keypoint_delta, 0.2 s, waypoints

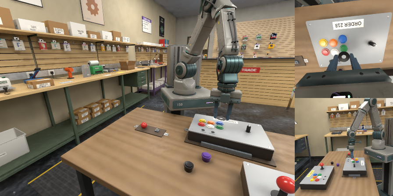R 325 266 534, 0 100 -1, 88 0 -47, 37. Base. Camera 391, -1 31 95, 100 2 0

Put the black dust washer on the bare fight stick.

R553494485504500497497500502 B500500500
